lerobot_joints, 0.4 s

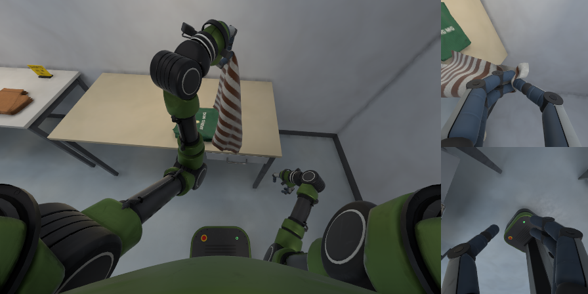R joints 34 -13 109 41 -85 106, 388 -334 866, 2 4 -100, -76 -65 -4, 51, tips 0 -35 146, 12 33 147, -12 34 146. L joints -24 39 137 10 -76 161, 586 -22 1487, 82 -32 -47, 28 -49 82, 0, tips 0 5 142, 12 -7 144, -12 -6 144. Torso joints 722. Base. Head 0 57. Camera 104 -2 1714, 54 0 -84, 0 -100 0
{"right_j1.pos": 34.0, "right_j2.pos": -12.7, "right_j3.pos": 108.6, "right_j4.pos": 41.1, "right_j5.pos": -84.8, "right_j6.pos": 106.2, "right_grip.pos": 41, "right_thumb_x.pos": 0.0, "right_thumb_y.pos": -34.9, "right_thumb_z.pos": 145.6, "right_index_x.pos": 11.5, "right_index_y.pos": 33.5, "right_index_z.pos": 146.5, "right_middle_x.pos": -11.5, "right_middle_y.pos": 33.7, "right_middle_z.pos": 146.5, "left_j1.pos": -24.4, "left_j2.pos": 39.1, "left_j3.pos": 136.8, "left_j4.pos": 10.4, "left_j5.pos": -76.4, "left_j6.pos": 160.6, "left_grip.pos": 0, "left_thumb_x.pos": 0.0, "left_thumb_y.pos": 4.6, "left_thumb_z.pos": 141.5, "left_index_x.pos": 11.5, "left_index_y.pos": -7.0, "left_index_z.pos": 144.1, "left_middle_x.pos": -11.5, "left_middle_y.pos": -6.2, "left_middle_z.pos": 143.9, "t1.pos": 722.1, "forward.pos": 0.0, "left.pos": 0.0, "turn_left.pos": 0.0, "pan.pos": 0.1, "tilt.pos": 57.4}

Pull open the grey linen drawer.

{"right_j1.pos": 34.1, "right_j2.pos": -12.7, "right_j3.pos": 108.6, "right_j4.pos": 41.1, "right_j5.pos": -84.8, "right_j6.pos": 106.2, "right_grip.pos": 41, "right_thumb_x.pos": 0.0, "right_thumb_y.pos": -35.2, "right_thumb_z.pos": 145.6, "right_index_x.pos": 11.5, "right_index_y.pos": 33.8, "right_index_z.pos": 146.5, "right_middle_x.pos": -11.5, "right_middle_y.pos": 33.3, "right_middle_z.pos": 146.5, "left_j1.pos": -24.4, "left_j2.pos": 39.1, "left_j3.pos": 136.8, "left_j4.pos": 10.4, "left_j5.pos": -76.4, "left_j6.pos": 160.6, "left_grip.pos": 0, "left_thumb_x.pos": 0.0, "left_thumb_y.pos": -16.0, "left_thumb_z.pos": 128.7, "left_index_x.pos": 11.5, "left_index_y.pos": 10.3, "left_index_z.pos": 135.4, "left_middle_x.pos": -11.5, "left_middle_y.pos": 11.1, "left_middle_z.pos": 135.1, "t1.pos": 722.1, "forward.pos": -0.1, "left.pos": 0.0, "turn_left.pos": 0.0, "pan.pos": -0.1, "tilt.pos": 57.5}
